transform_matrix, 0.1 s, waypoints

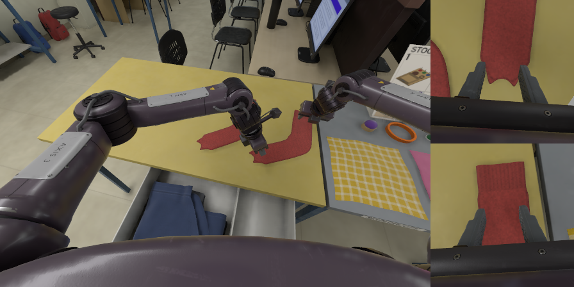R 636 -400 197, 45 -15 -88, -32 -95 0, 45. L 479 -169 207, 11 -40 -91, -96 -27 1, 45. Base. Head 0 55. Camera 129 -3 738, 57 0 -82, 0 -100 0
right matrix: 0.834 -0.320 0.449 0.636 -0.283 -0.947 -0.150 -0.400 0.473 -0.002 -0.881 0.197; gripper: 0.045
left matrix: 0.247 -0.963 0.108 0.479 -0.874 -0.270 -0.404 -0.169 0.419 0.005 -0.908 0.207; gripper: 0.045
base: 0.000 0.000 0.000
head: -0.001 0.961

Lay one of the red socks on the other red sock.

right matrix: 0.834 -0.321 0.450 0.647 -0.283 -0.947 -0.151 -0.399 0.474 -0.002 -0.880 0.191
left matrix: 0.236 -0.965 0.111 0.482 -0.876 -0.261 -0.405 -0.201 0.420 -0.002 -0.908 0.193
head: -0.002 0.958
